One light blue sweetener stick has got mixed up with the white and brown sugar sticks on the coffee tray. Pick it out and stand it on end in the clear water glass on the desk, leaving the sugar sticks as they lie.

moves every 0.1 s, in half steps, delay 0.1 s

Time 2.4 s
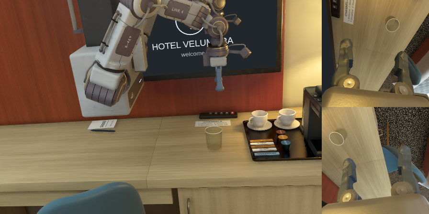C522 R538590500500600500488500401072e487514469 L549579579500600500488500401072e495515601

hold
B504500500
B516500500
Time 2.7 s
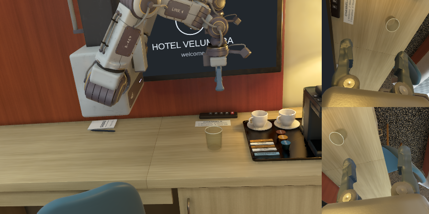C522 R538590500500600500488500401072e487514469 L549579579500600500488500401072e495515601

B532500500
B547500500
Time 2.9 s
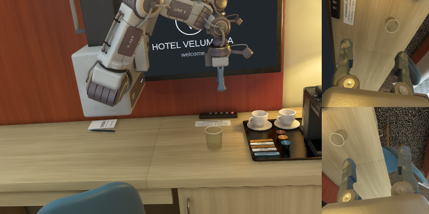C522 R541590500500600500488500401072e489514469 L553579578500600500488500401072e497515601

B556500500
B560500499
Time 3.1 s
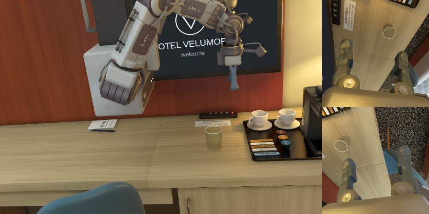C522 R552590499500600500488500401072e498514468 L563579577500600500488500401072e506515600

B558500499
B551500500
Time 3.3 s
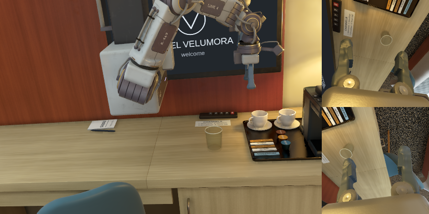C522 R565590497500600500488500401072e510514466 L576579575500600500488500401072e518515598

B540500500
B525500500
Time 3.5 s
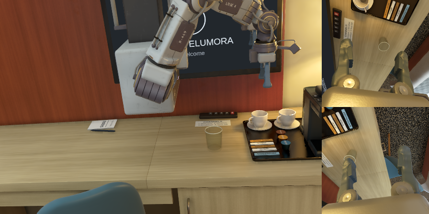C522 R575589496500600500488500401072e521514465 L587579574500600500488500401072e530515597

hold
hold
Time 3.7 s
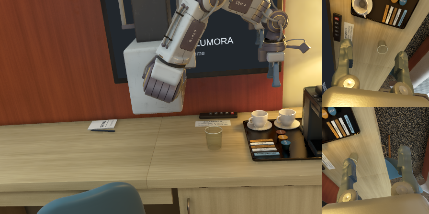C522 R580589495500600500488500401072e527514464 L592579574500600500488500401072e536515596

hold
hold
